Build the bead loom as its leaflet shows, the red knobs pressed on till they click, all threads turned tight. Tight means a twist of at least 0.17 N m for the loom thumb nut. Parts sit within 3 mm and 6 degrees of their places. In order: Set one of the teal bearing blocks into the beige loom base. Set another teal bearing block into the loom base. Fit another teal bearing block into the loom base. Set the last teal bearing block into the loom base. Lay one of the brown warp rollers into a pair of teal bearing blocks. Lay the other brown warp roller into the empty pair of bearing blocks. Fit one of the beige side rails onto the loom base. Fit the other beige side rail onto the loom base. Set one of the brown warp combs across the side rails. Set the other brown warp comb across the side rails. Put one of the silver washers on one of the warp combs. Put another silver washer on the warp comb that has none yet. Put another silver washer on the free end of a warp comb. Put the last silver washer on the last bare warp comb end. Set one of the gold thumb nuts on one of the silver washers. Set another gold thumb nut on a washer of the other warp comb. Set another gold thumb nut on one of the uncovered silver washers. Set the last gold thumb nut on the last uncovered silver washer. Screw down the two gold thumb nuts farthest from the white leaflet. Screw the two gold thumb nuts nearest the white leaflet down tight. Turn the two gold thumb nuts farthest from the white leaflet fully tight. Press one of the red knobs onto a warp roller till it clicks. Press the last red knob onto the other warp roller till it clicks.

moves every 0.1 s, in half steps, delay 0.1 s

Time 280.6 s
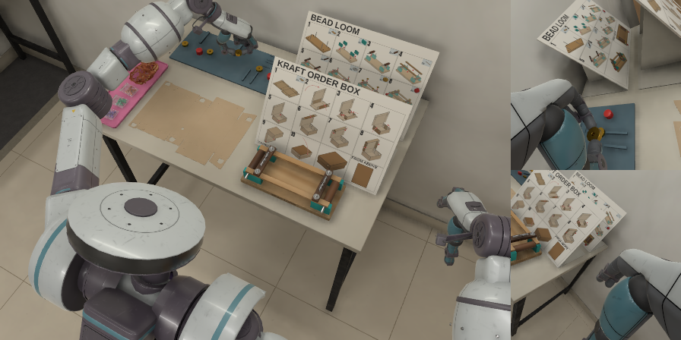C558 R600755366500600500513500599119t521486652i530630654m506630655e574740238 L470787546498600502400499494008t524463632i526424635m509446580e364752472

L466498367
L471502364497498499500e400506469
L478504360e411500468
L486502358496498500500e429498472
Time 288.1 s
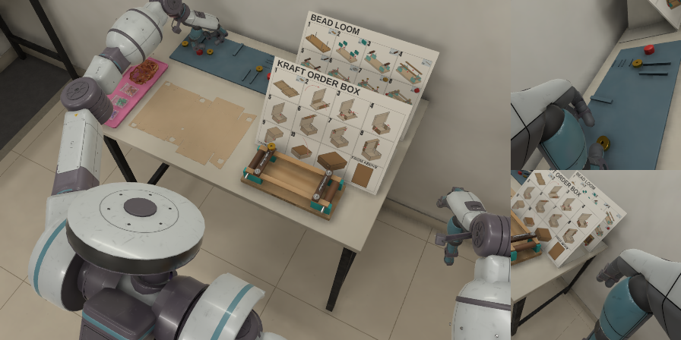C558 R600755366500600500513500599119t521486652i530630654m506630655e574740238 L440807577500600500407500462018t524468633i525415635m508446593e363758472

L497522499501500502500
L497534499
L497536499
L497530499
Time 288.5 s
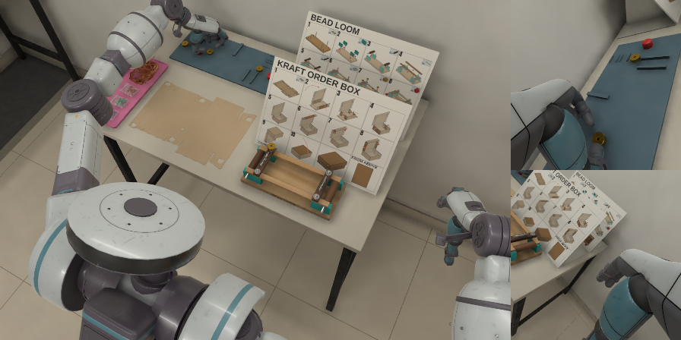C558 R600755366500600500513500599119t521486652i530630654m506630655e574740238 L440811577499600501407499462018t524468633i525415635m508446593e363760471

L497518499t500499500i500502500
L500508500t500496500i500505500
hold
Lt500496500i501505500
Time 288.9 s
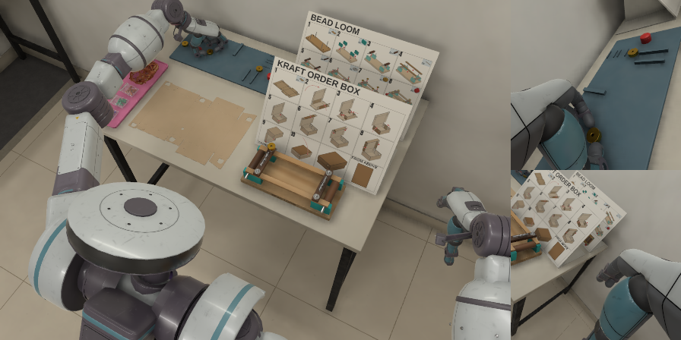C558 R600755366500600500513500599119t521486652i530630654m506630655e574740238 L440815577499600501407499462016t524467633i525416635m508446593e362762471

Li501505500
Li501505500
Lt500502500i500501500
Lt500498498i500503498m501500498
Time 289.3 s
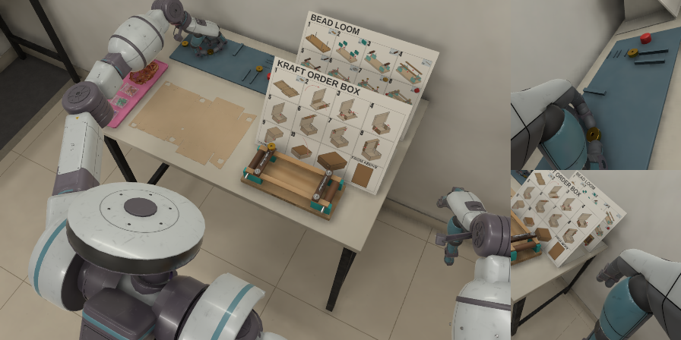C558 R600755366500600500513500599119t521486652i530630654m506630655e574740238 L440815577499600501407499462010t524464633i527422635m508446593e362762471

Lt501493497i501507496m501501496
Lt501492497i501507496
Lt501491497i501508497m500500496
L499492498t501492498m500500496
